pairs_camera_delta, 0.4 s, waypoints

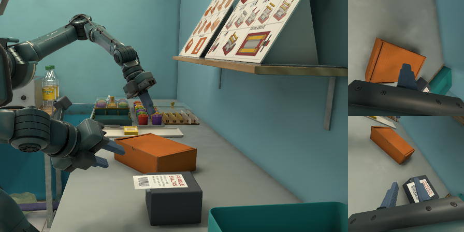R -139 89 731, 50 31 80, 77 -59 -25, 40. L -76 -17 1110, 43 90 -9, 68 -39 -61, 0. Base. Camera 361, 4 -98 -19

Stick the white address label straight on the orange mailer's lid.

R: position x=+16 y=+41 z=-22 rotation rx=-6.9 ry=+3.5 rz=-27.2 | L: position x=+0 y=+0 z=+0 | base forward=+0 left=+0 turn_left=+0.0
